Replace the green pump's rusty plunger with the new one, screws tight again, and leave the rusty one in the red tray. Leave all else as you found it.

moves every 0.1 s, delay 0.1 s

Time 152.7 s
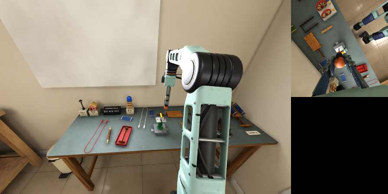C531 R536593390500600497488498401032e535519304

R499500500500444500500
R500500500500444500500
R500500500500444500500e510500498
R500499500500443500500
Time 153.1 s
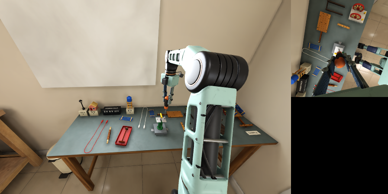C531 R536593390502600499567498426032e537519304

R501500500500443500500
R500500500500444499500
R500500500500445499500
R499499500500443500500
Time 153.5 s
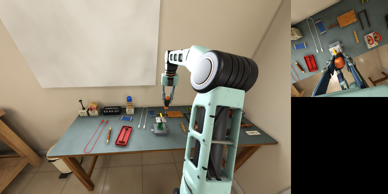C531 R536593390503600500600497502032e541519303

R500500500500443500500
R500500500500444499500e512502498
R500500500500444499500
R501499500500444500500
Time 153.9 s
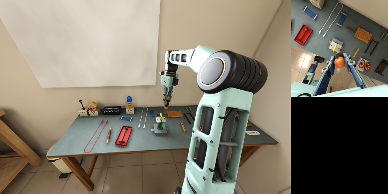C531 R536593390502600502563497577032e545519302

R500500500500444500500
R500500500500444500500
R500500500500444500500
R500500500500443500500
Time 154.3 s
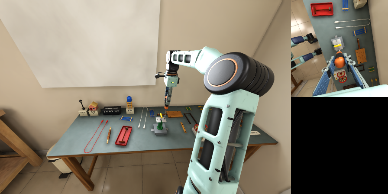C531 R536593390499600502484498599032e550521302

R500501500501448500500e515507503
R500504500501468500500
R500508500500493500500
R499506500500522500500
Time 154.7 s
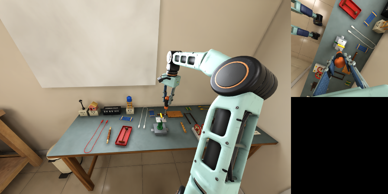C531 R536594390498600501431497572032e555523303

R500505501500545500500
R500505501500555500500
R500505501500557500500
R500505501500557500500
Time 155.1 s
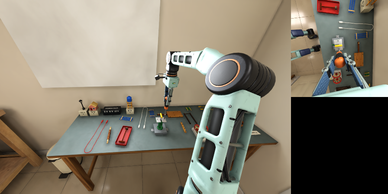C531 R536594391499600502488498599032e551521303

R501505501500558500500
R501505501500558500500e491497500
R501505500500558500500
R501505500500557500500
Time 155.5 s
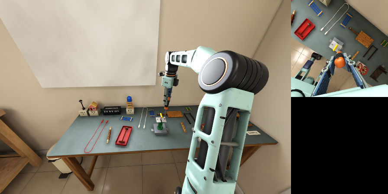C531 R536594391501600502567498574032e546520302

R500505500500558500500
R500505501500558500500
R501505501500557500500
R501505500500557501500
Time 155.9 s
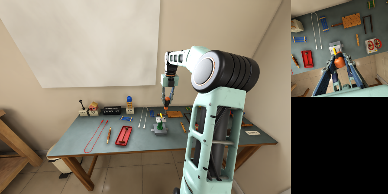C531 R536594391502600501600498497032e542519303

R501505500500557500500
R500505500500557500500
R500506501499557500500e496502503
R500506500499557500500
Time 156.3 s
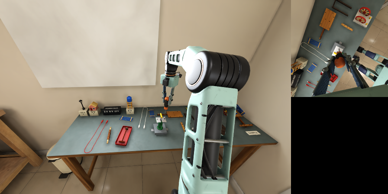C531 R536594391502600499563498423032e538519304

R501506500500557501500
R500506500500558500500
R500506501499558500500
R500506501499558500500
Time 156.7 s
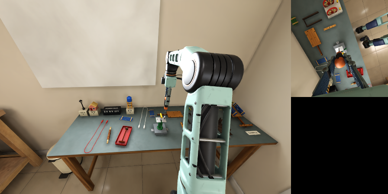C531 R536594391500600498483498401032e536519304

R500506500500554500500
R500506500500533500500
R500506500500512500500
hold
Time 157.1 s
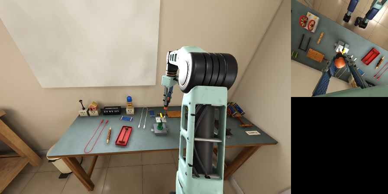C531 R536594391499600498430498429032e533519305

hold
R500500501
R500496501500497500500
R500495500500477500500
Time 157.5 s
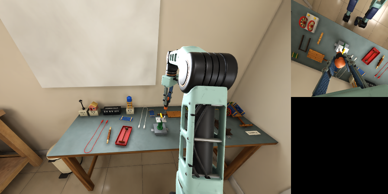C531 R536594390499600498430498429032e533519304

R501496500500456500500
R501499500500447500500e510501500
R500500500500444500500
R500500500500444500500
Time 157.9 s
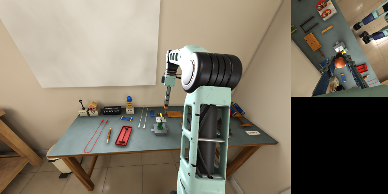C531 R536592390500600498488498401032e535519304

R499500500500443500500
R500500500500443499500
R501499500500445499500
R500500500500444500500
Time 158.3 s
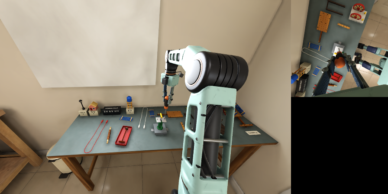C531 R536592390502600498568497426032e538519304

R499500500500444500500
R500500500500444500500e510500497
R500499500500444500500
R501500500500444500500
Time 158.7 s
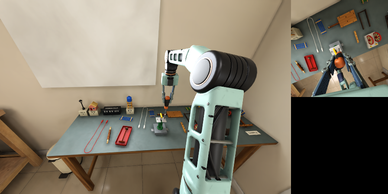C531 R536592391502600500600498502032e541519303

R500500500500444499500
R500500500500444499500
R499500500500443500500e512502498
R500500500500444500500
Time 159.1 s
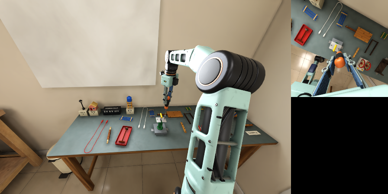C531 R536592391502600501563498577032e544519302

R500500500500444500500
R500500500500444500500
R500500500501445500500
R500500500501444499500e515505502
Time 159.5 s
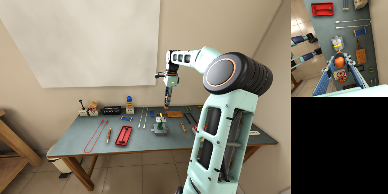C531 R536593391499600502484498599032e550521302

R500501500500447499500
R501504500500468500500
R500508500500489501500
R499506499500498500500
